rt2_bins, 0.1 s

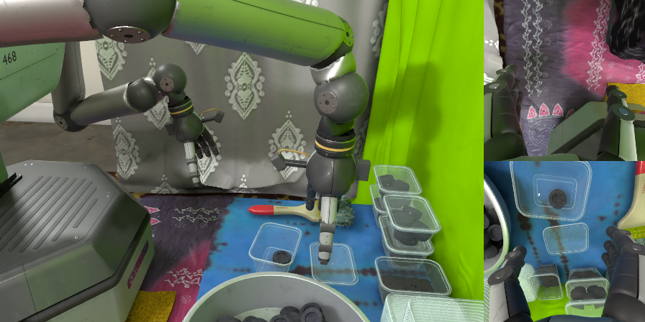R 656 -103 85, -1 0 -100, 6 100 0, 120, tips 0 -70 145, 23 69 147, 0 69 146, -23 68 147. L 379 226 8, 27 0 -96, 0 -100 0, 126, tips 0 76 145, 23 -74 147, 0 -74 147, -23 -74 147. Camera 573 -658 509, -9 87 -48, 99 10 0

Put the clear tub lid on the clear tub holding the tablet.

0 133 128 117 128 128 132 10 128 128 128 128 128 128 128 128 128 128 128 128 128 128 128 128 128 128 0 128 128 128 128 128 128 128 128 128 128 128 128
